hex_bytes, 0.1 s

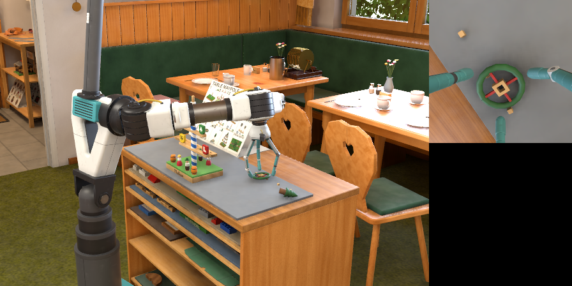R 187 832 2076, 6 100 -3, -89 7 45, 87, tips 0 -50 199, 43 25 199, -43 25 199. Base. Camera 1628, 0 32 95, 100 0 0

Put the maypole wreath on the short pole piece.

80480581A800800800804800800800800800800800800800800800800
